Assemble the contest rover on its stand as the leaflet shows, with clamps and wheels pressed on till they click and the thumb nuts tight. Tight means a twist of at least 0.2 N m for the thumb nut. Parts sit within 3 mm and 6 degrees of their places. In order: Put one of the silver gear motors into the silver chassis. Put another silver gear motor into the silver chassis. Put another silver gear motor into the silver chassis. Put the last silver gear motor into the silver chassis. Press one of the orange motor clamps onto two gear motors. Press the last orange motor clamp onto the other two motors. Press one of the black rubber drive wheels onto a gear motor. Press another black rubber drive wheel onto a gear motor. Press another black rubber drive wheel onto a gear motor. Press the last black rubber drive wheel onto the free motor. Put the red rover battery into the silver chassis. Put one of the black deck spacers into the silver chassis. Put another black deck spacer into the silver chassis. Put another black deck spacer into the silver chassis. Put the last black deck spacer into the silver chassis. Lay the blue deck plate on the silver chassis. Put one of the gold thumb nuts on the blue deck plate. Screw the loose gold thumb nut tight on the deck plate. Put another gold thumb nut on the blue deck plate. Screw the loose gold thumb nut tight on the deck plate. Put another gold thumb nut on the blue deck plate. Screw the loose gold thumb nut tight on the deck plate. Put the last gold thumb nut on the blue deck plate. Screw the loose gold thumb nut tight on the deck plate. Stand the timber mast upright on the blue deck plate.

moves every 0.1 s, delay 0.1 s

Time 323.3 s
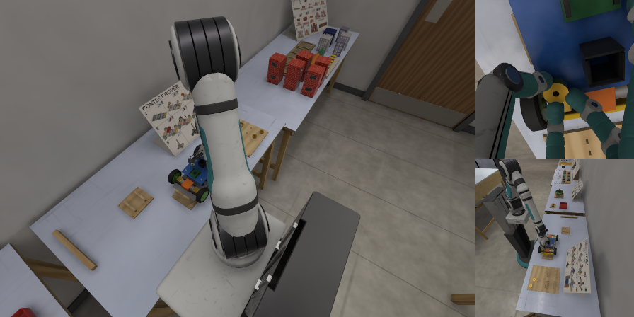C554 R473694383500600500526500597019t500483646i592470644m512514647r491514646l407470643e488543334

hold
Rl502501501
R501499500500502500500
R501499500500509500500
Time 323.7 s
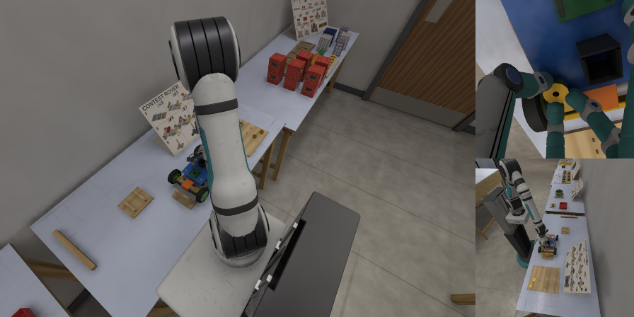C554 R473694383501600500528500596019t500483646i589471645m512514647r491514646l411471645e488543334

R500499499500516500500
R500499499501519500500
R500499500501518500500
R500499500500512501500m483485488r509483489
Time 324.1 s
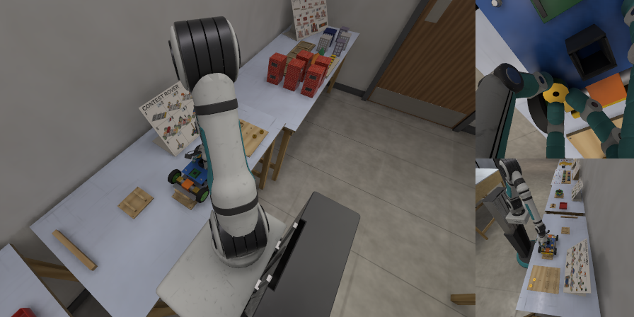C554 R473694383501600500551499586019t500483646i589471645m512514647r491514646l411471645e488543334

hold
R501499500500501500500
Rt501520487m482486487
hold
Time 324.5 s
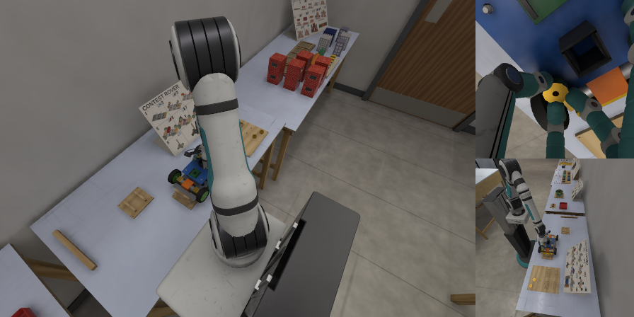C554 R473693383500600500554500584019t500483646i589471645m513513647r491514646l411471645e488543334

Rt501515491m488488491r507487492
Rt500505497m495496497r502496497
Rt500499500m500501500r500501500
Rm500501500
Rm500501500r499500500
Rt500500499m500501500r499500500
Rt500498500m501503500r498502500
Rt500496499m502504499r498503499
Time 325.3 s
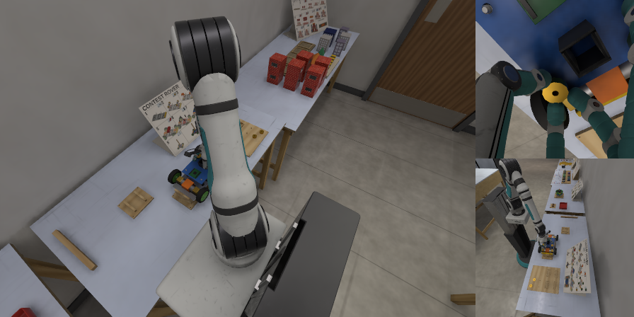C554 R473693383500600500555500584024t500480646i589471645m514516647r490516646l411471645e488543334

Rm502503500r498503500
Rt500498500i507498497m501502500l493498497
R500499499500497500500i515495492m499501500r498501501l487496492
R500499499500483500500t500500501i516495490l486495491
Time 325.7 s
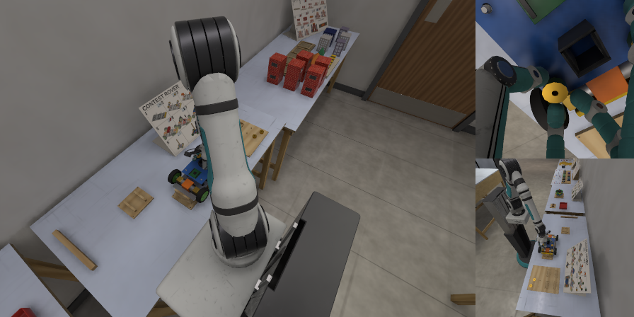C554 R473693383500600500553500585030t500477646i596469642m515518647r488519646l405469642e488543334

R501499499500468500500i512496491l488496491
R501500499500461500500i508497493l489496492
R501500499500459500500i507497494l492497493
R500499500500459500500i505498496l494498495
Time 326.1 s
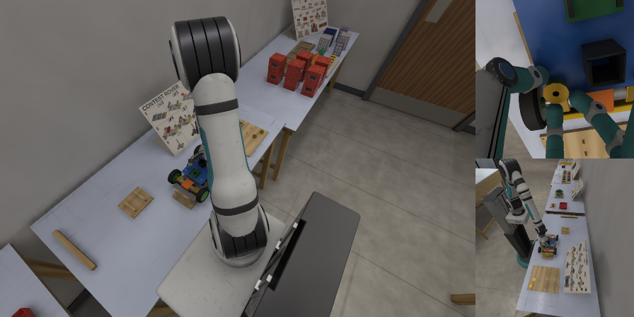C554 R473693383500600500502500600030t500477647i609464632m514519647r487519647l389464631e488543334

R500499500500463500500i503499497
R500499499500477500500l496499496
R501500499500492500500l497499497
Ri504499496
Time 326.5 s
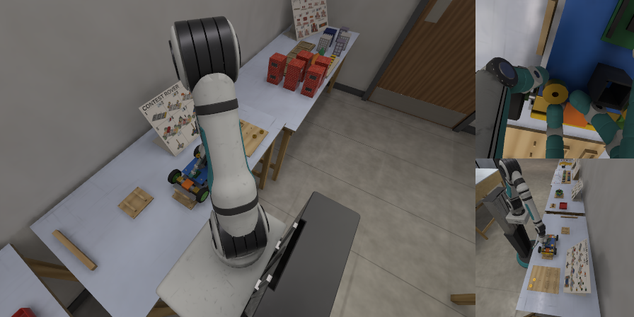C554 R473693383500600500466500594030t500477647i609464633m514519647r487519647l389464631e488543334

R500499499500500500500i504499496
R500499499t500502500m498499500r501498500
Rt500505500i503499497m497496500r503496500
Rm497496500
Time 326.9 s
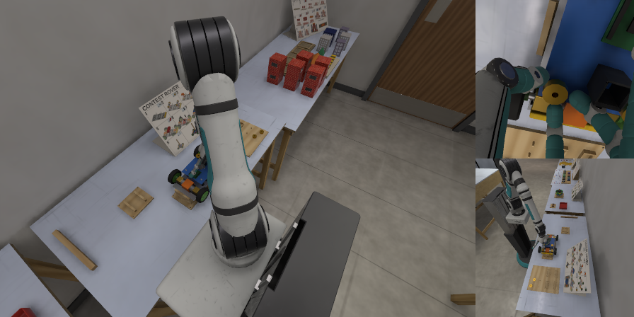C554 R472693383500600500466500594027t500479647i609464632m513518647r488517647l389464631e488543334

Rt500505500m497496500r503496500
Rt500505500m496495500r500499500
Rt500503498m497497498r503496498l499500499
Rt500511493i501500499m493491493r507490493l501500501
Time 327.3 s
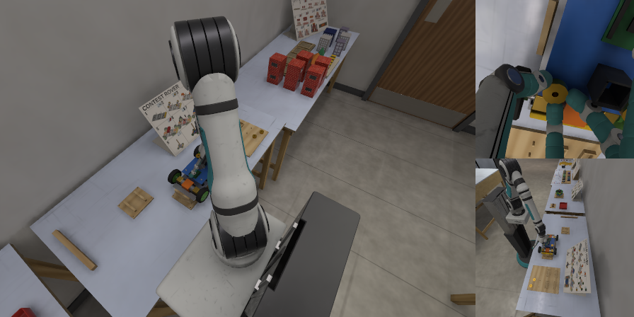C554 R472693383500600500466500594021t500482647i610464632m511515648r488516647l389464631e488543333

Rt500518488i497501502m489485489r512485489l504501503
R501499499500502500500t500515492i494502505m491488492r509488492l506502505
R501499499500509500500t500514492i494502505l506502505
R501499499500516500500i497501503l506502505
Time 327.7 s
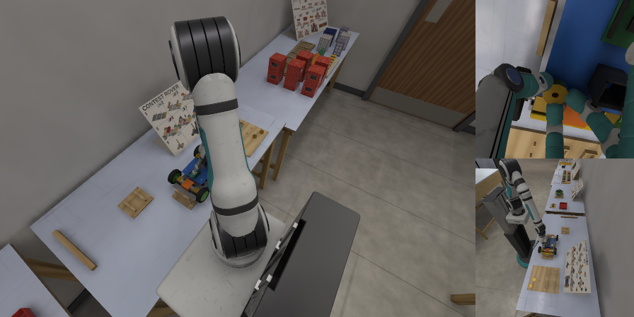C554 R473694383500600500471500596019t500484646i602467638m512514647r490515646l394466635e488543334

R501499499500520500500i498501501l506502505
R501499499500521500500m489490492
R500499499500521500500t500516491i497501502m486489491r507485492
R500499500500521500500t500518489i495502503m483488489r506483490
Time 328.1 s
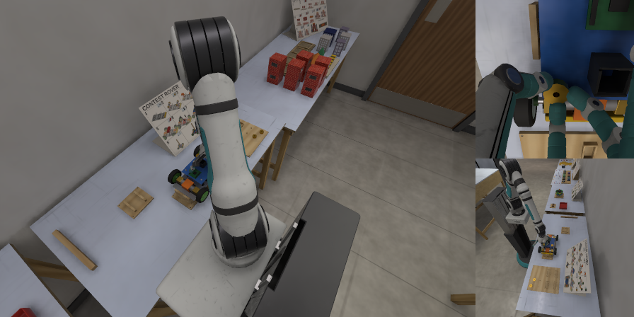C554 R473694383500600500502500600020t500484646i600468640m514513647r493516646l400467640e488543334

R500499500500521500500t500520487i494502503m482487487r507481489
R500499500500519500500i496501502m481488487
R500499500501512500500i496501502r506481489
Ri496501502
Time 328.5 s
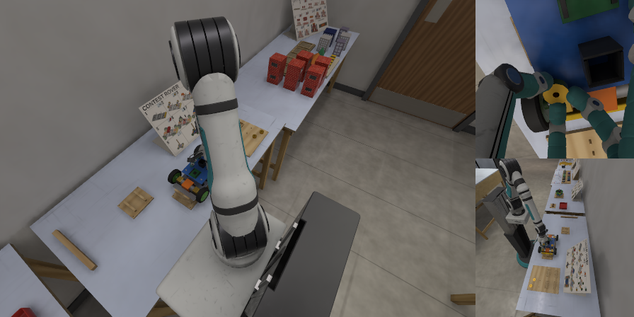C554 R473694383500600500527500596019t500484646i594470643m514512646r493516646l400467640e488543334

hold
Rt501520487i497501501m480489488
R501498500500502500500
R501498500500507500500
R500499500500513500500
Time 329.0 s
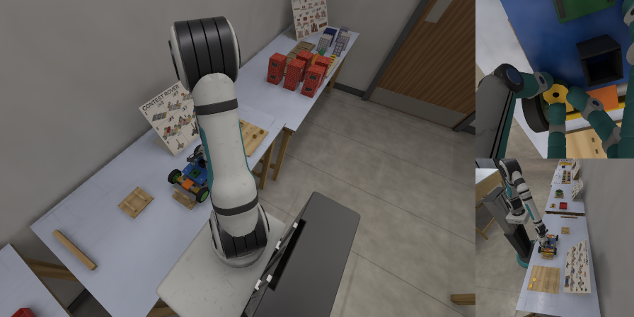C554 R473694383500600500529500596019t500484646i589471645m514512646r492516646l400467640e488543334

R500499500500516500500t501520487m479490487r505480489
R501498500500515501500t501520487
R501498500500509501500t501520487m478490487
Rt502520487r504480489
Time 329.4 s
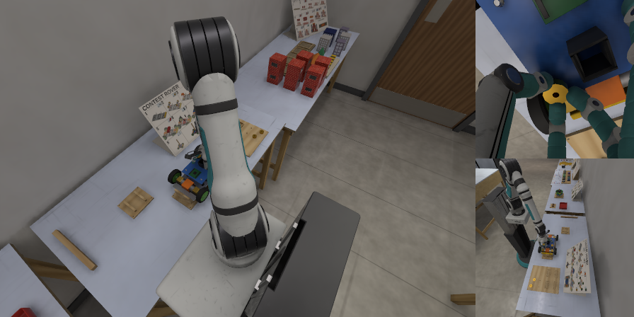C554 R473694383500600500547500588019t500484646i589471645m514512646r492516646l400467640e488543334

Rt502520487
Rt502520487m477491487
Rt501515491m485490491r503484492
Rt500505498m494497498r501495498
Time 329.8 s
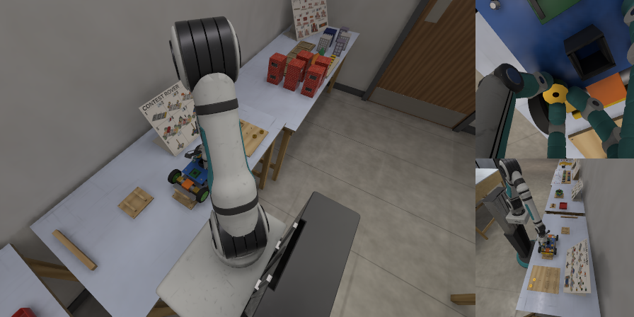C554 R473694383500600500547500588019t500484646i589471645m514513646r492516646l400467640e488543334

Rt500499500m501500500r500501500
Rm500501500
Rt500500499r499501499
Rt500500499m499502499
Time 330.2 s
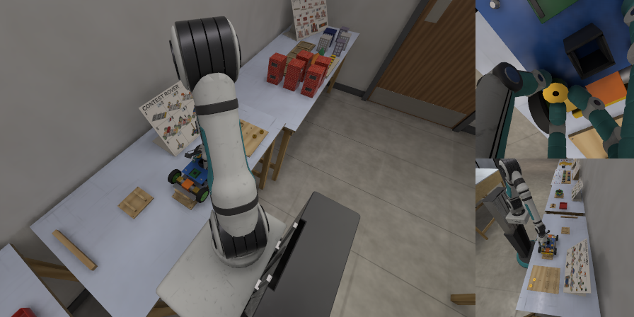C554 R473693383500600500548500588023t500481647i589471645m516513647r492517646l400467640e488543334

Rt500498499m501503499r498502500
Rt500498499m502504499
Rt500498499
Rt500499500i503499499m500501500r498502500l498499499
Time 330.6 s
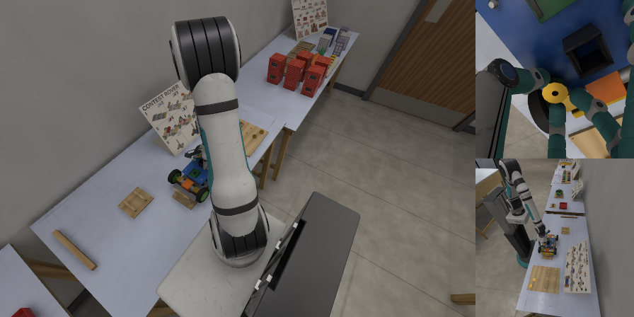C554 R473693383500600500548500588028t500478645i589471645m517517646r490519646l400467640e488543334

Rt500499501i512496493m498501501r497501500l493498495
R500495499t500499501i513496492m497501501r497500500l491497493
R500489499i513496492m498502501
R501483499t500499500i511496492l496499497
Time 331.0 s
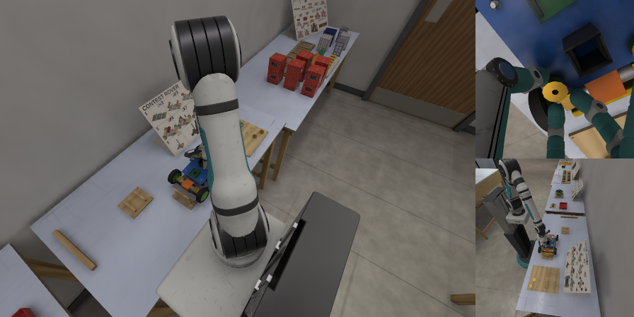C554 R472691383500600500548500588030t500477646i602467638m515518647r487519646l393465635e488542332

R503481501500499500500t500498500i509497493m500502500r498501500l496499496
R512489513500494500500t500497500i507498494l496499496
R522500526500487500500l495499496
R531506537500481500500t500499500l497499497
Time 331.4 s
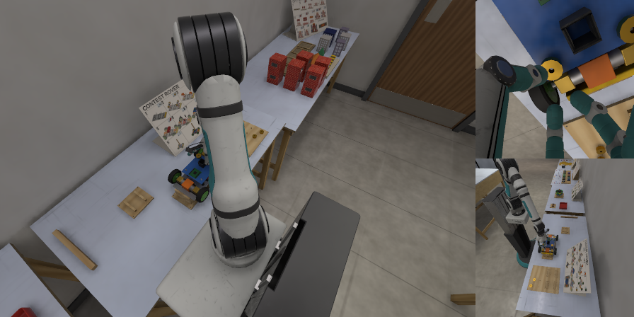C554 R477687389500600500539500592034t500475646i611464630m515520647r486520646l389464631e491541332

R536508543500478499500
R538508545500477499500
R538508545501477500500
R537507544501477500500
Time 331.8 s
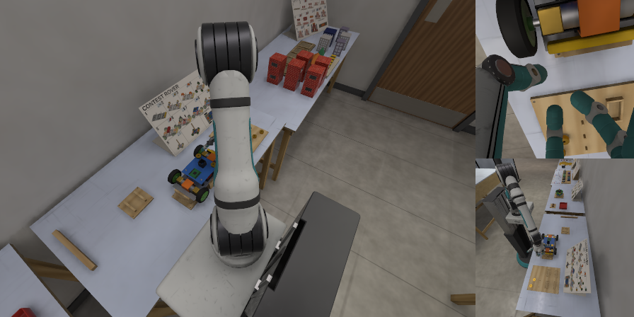C554 R493691408500600500506500600034t500474646i612464630m515520647r485520646l388464629e498549344

R537507544501477499500
R537508545501477499500
R537509544500477500500
R535515541500478500500
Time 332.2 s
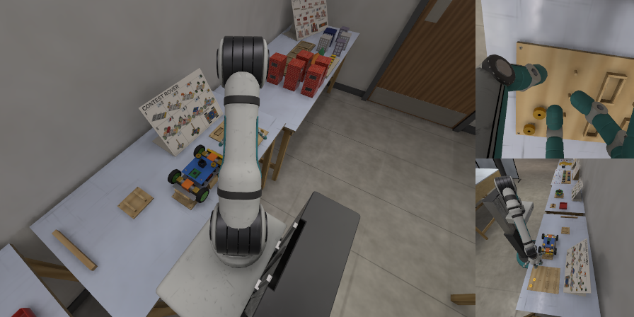C554 R509695428500600499471501596034t500474646i612464630m515520647r485520646l388464629e505561356

R533521538501479499500
R528527533502482499500
R523528527501486500500
R516523520501489500500
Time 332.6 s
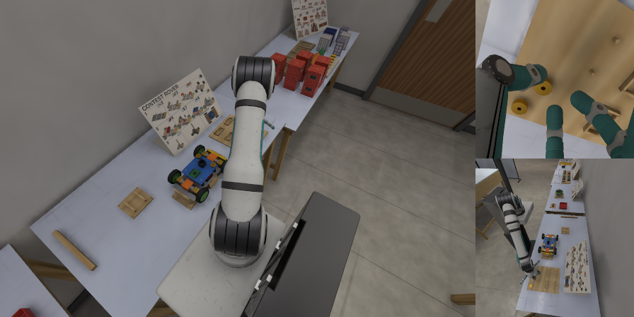C554 R522706443500600499446501584034t500474646i612464630m515520647r485520646l388464629e512578366

R511515513501493500500
R505507506501497499500
R501501500501499499500
hold
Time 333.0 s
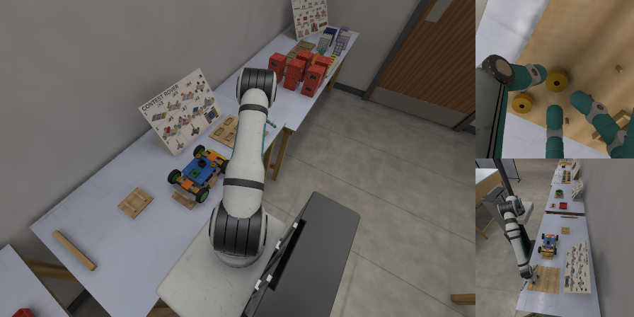C554 R525710447500600499440501580034t500474646i612464630m515520647r485520646l388464629e513584369

hold
hold
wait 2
R499499499
hold
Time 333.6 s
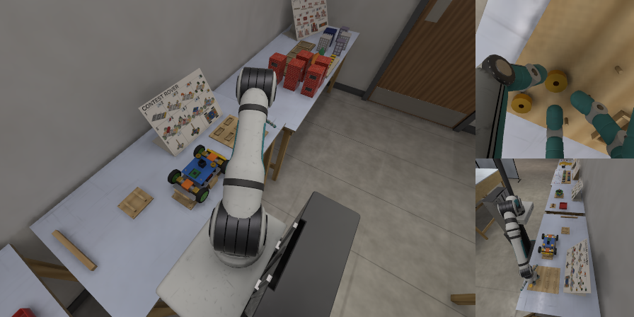C554 R524710447500600500441500580034t500474646i612464630m515520647r485520646l388464629e513583369

hold
hold
R500505499
R500510500t500501500m499498500r501499500
R500512500t500501500m499499500r500501500
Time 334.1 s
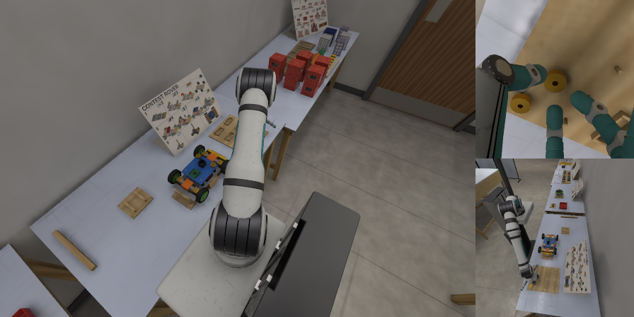C554 R524712447500600500441500580034t500474646i612464630m515520647r485520646l388464629e513585369

R500510500501500501500t500504499i499500501m497497499r502497499l501500501
R500506499t500501500i501500499m499499500r500499500l499500500
hold
Rt500505498i498500502m497496498r502497499l502501502
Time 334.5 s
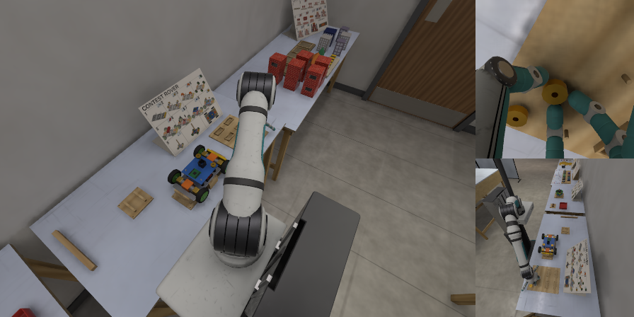C554 R524716448499600500441499580030t500477646i612464630m513518646r486519646l387463629e513587370

Rt500500501i500499500m499499500r500500501l501500500
Rt500503501m498497501r502498501
Rt500502501i501500499m498497501r502498501
Rt500505500m497496500r503496500
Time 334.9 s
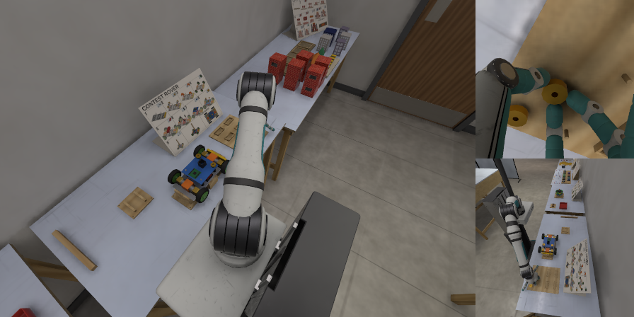C554 R524716448499600500441499580026t500479647i612463629m512516647r487518647l391465633e513587370

Rt500505500m496495500r503495500
Rt500500499m500499499r503495500
Rt500503498m498496498r502498498
Rt500509495i499500501m495493495r504495495l498499498
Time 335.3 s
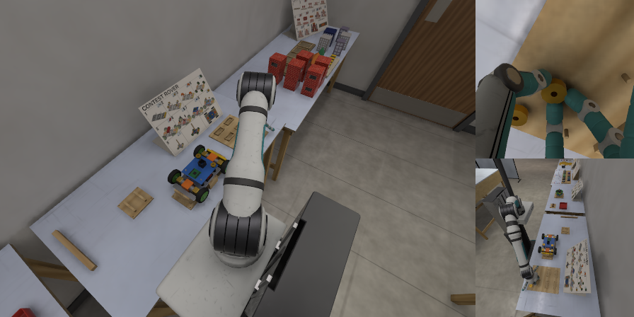C554 R524716448499600500441499580021t500480647i611464631m511514648r489514648l391465633e513587370

Rt500512495i496501504m494492495r505494495l502501501
Ri493502506l504502504
Rt500509495i493502506l505502504
Ri493502505m494492495l504501503
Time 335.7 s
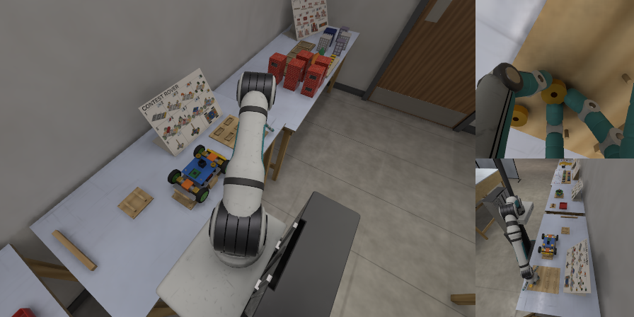C554 R524716448500600500441499580020t500482647i607465635m510514647r489515646l396466637e513587370

Ri495502504
Rl503501502
Ri496501503
Ri498501501
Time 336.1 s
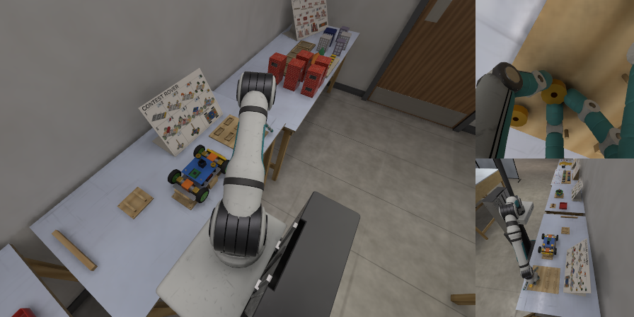C554 R524716448500600500441499580020t500482646i601467639m510514647r489515646l400468640e513587370

R500494499l502501501
R500488499l503501502
R500482498
R500477498t500509496l503501502
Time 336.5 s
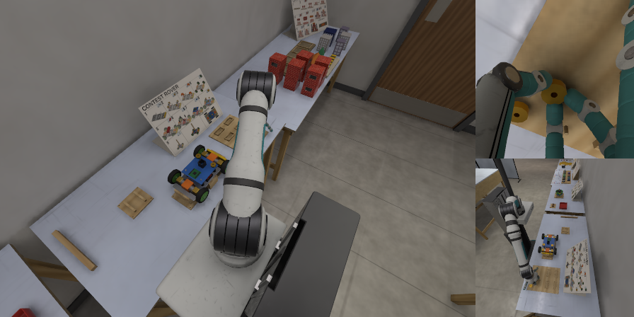C554 R524713448500600501441499580020t500482646i595469643m510514647r489515646l403469641e513584369

R497471496500498500500
R493465492499494500500l501500500
R488458489499491500500
R485455486500489500500t500510495l501500500
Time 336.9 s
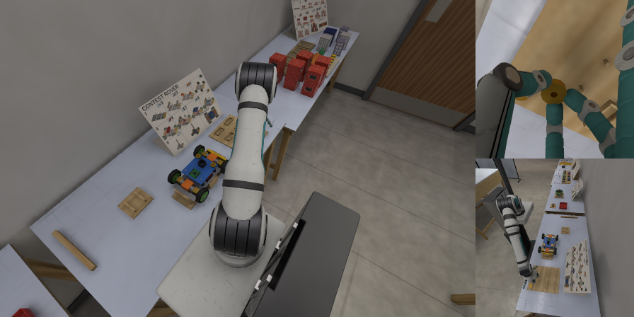C554 R522700445500600500436500577020t500482647i595470643m510514647r489515646l405469643e511573364

R480461482500484500500l503501501
R474470477499480500500t500511494m493491494r506493496
R468482472499475500500t500510495r505494496l504501502
R463490468499471500500t500511494r506493495l503501502
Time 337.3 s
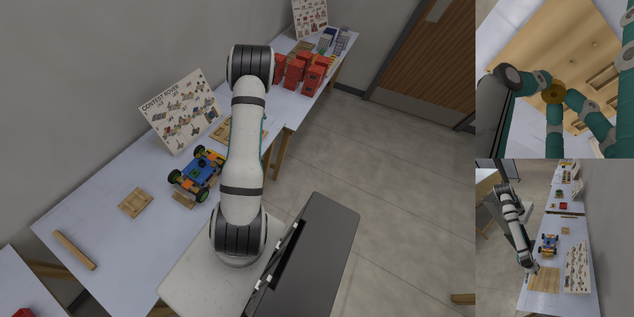C554 R512684437500600500418500557019t500482646i595470643m510514647r489515646l408470644e505560354

R460496465499469501500t500510495m494492495r505494496
R458498463499468501500t500511494m493491494r506493496
R458499463499467500500t500512493m492490493r507492495l501500500
R458499463500467500500t500513493m492489493l500500499
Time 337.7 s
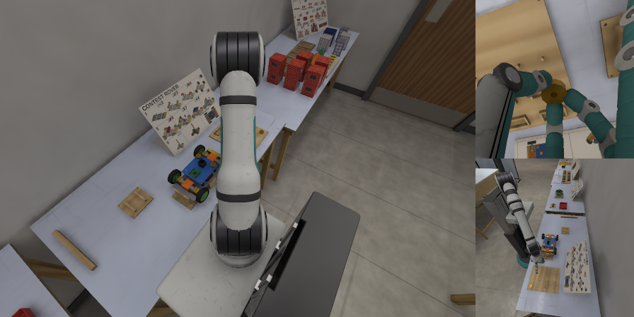C554 R495683422500600499401500513019t500482646i595470643m510514647r489515646l410471645e497551346

R458499463499468501500
R458499463499468500500
R458499463499467500500
R458499463499467500500
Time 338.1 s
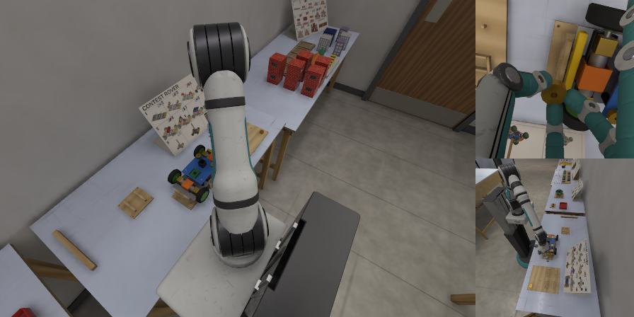C554 R476683406501600499407501464019t500482646i595470643m510514647r489515646l411471645e489546338

R459499463499467501500
R459499463499467501500
R459500464500468500500
R461504466500470500500
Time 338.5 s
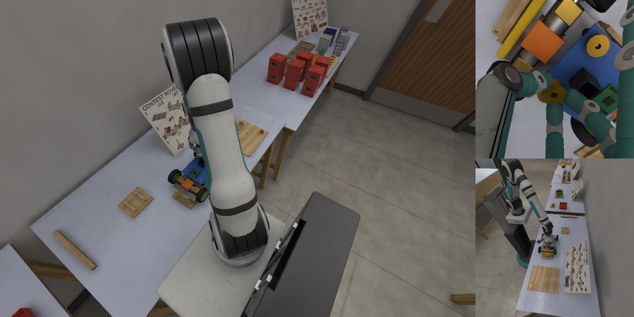C554 R458683391502600499436500423019t500482646i595470643m510514647r489515646l410471644e482543330

R466509470499473500500
R473514475499478501500
R481514483499485501500
R489512489500491501500
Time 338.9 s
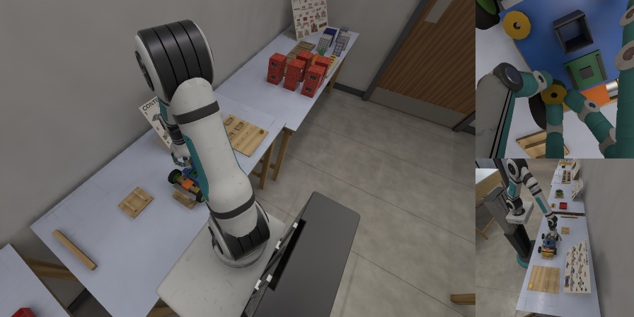C554 R444688379503600499470500405019t500482646i595470643m510514647r489515646l410471644e475544329

R495506495500495501500
hold
hold
hold
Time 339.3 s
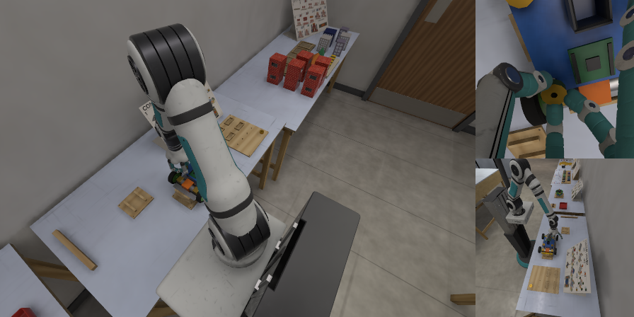C554 R441691377503600499476500403019t500482646i595470643m510514647r489515646l410471644e474545329

hold
hold
R502500500
hold
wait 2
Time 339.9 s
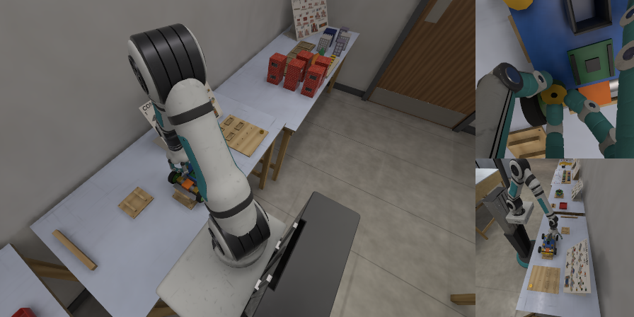C554 R442691377502600499476500403019t500482646i595470643m510514647r489515646l410471644e474545329

R501501500
R501503500
R501504500
R501504500500503499500
R501502500500518500500
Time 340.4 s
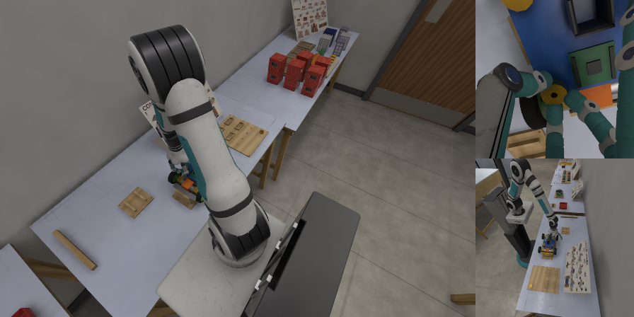C554 R442693377503600499475500403019t500482646i595470643m510514647r489515646l410471644e473546331

R501500499500534500500t500508496m494492495r506494496l501500501
R501500499500541500500t500509495m492491494r506493496
R501500499500542500500t500511494m492490493r507492495
R501500499500542500500t500512494m491490493
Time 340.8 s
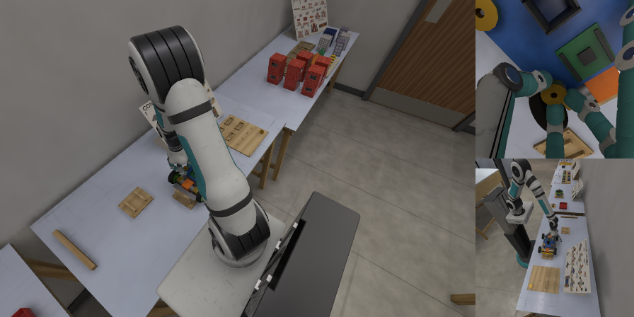C554 R441693377502600498432500427019t500482646i595470643m510514647r490515646l411471645e473546331

R501500499500542500500r507491495
R501500500500542501500
R501500500500539501500
R501499499500525500500
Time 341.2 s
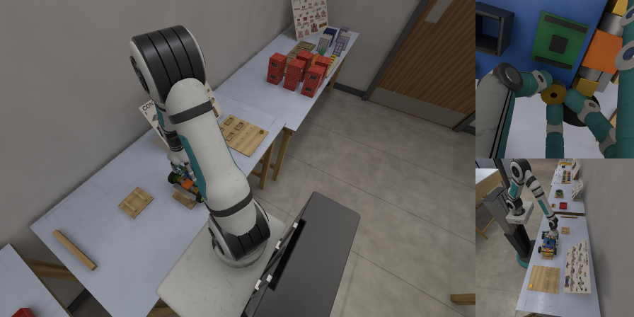C554 R441693377500600497402499481019t500482646i595470643m510514647r490515646l411471645e473546331

hold
Rt500510495m492491494r507493495
Rt500508496m494492495r506494496
R501500499t500506497i504498497m495494496r504496497
Rt500502499i501499499m498498499r501498499
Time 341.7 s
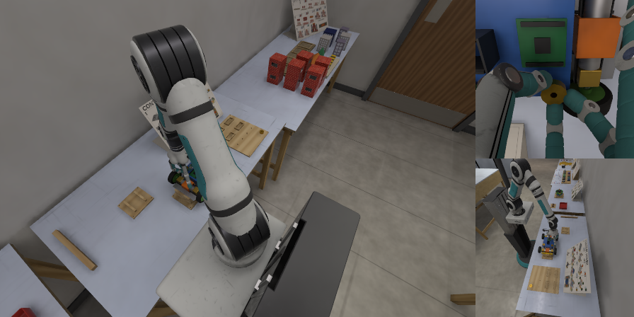C554 R441693377500600497400499496021t500481647i593470644m510514647r489515647l411471645e473546331

Rt500499500i501500500m500501500r499500500
hold
Ri502500499m501501500r500501500
Rt500499500r500501500
Rt500497500i503499498m503503500r499503500l496499498
R501499500t500496500i503499498
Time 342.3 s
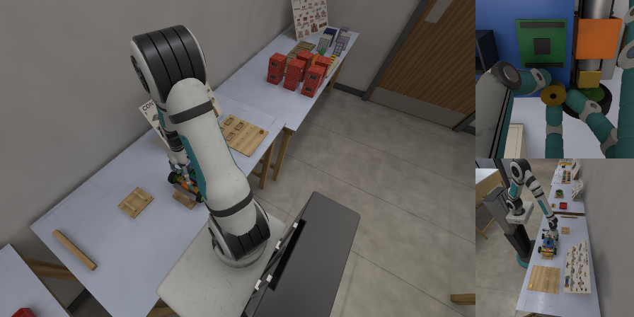C554 R441693377500600497400499496025t500479647i596469643m511516647r487517647l411471645e473546331

Rt500498500l496499498
Ri509497494l489497494
Ri508497494l485495491
R501495500i512496491l486495490
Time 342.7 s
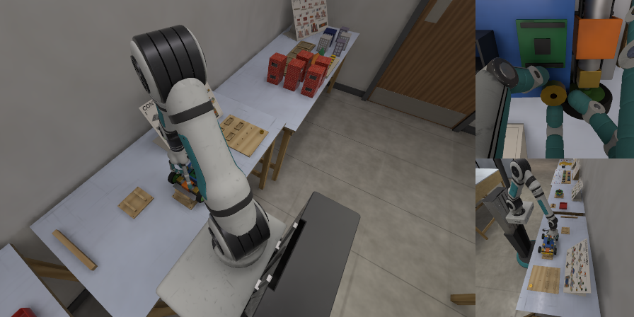C554 R441693377500600497400499496029t500477647i600468640m513518647r487518647l400467639e473546331

R501490500i508497493l490497492
R501490499501500500500l493498494
R501494499503496499500t500502500i508497493m498498500r502498500l494498495
R501497500503478500500t500505500m496495500r503495500
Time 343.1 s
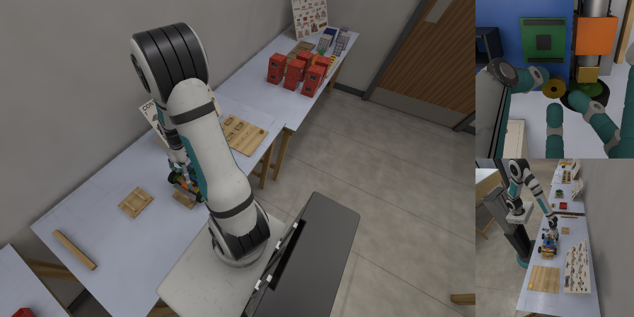C554 R441690377500600499400500493029t500478647i605466636m513518647r487518647l389464630e475544329

R501498500501459500500t500505500r503495500
R501499500500452500500t500505500m496495499r504495499
R501499500500451500500t500502499m498498499r502498499
R501499500500450500500t500506497i499500501m497495497r504495497l502501502
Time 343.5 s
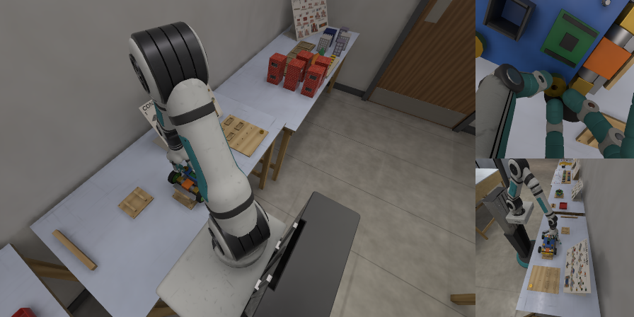C554 R441689377500600500426500433016t500483647i613463629m509513647r491513647l387463629e475544328

R501499499500450500500t500503500i500500499m500499500r501498500l501500500
R501499499500450500500t500504498i499500500m498497498r502497498l501500501
R501499499500450500500t500506497i497501502m496494497r504495497l504501503
R501499500500450500500t500499500i503499497m500501500r500501500l499500499
